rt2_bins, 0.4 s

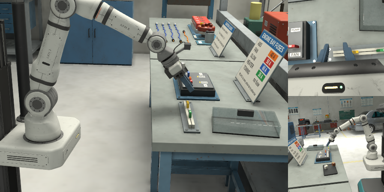R 654 61 88, 61 8 -79, 13 -99 -1, 37. Base. Camera 668 -1501 607, -12 93 -34, 99 14 3

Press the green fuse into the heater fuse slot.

0 132 56 123 128 128 128 169 128 128 128
